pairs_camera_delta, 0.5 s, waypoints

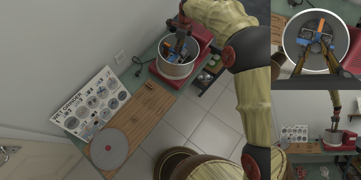R 257 -252 865, 9 39 91, 43 -84 32, 41. Base. Camera 951, -10 -40 -91

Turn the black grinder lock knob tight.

position x=+0 y=+1 z=+0 rotation rx=+1.0 ry=+4.8 rz=+11.2 grip=-16 | base forward=+0 left=+0 turn_left=+0.0
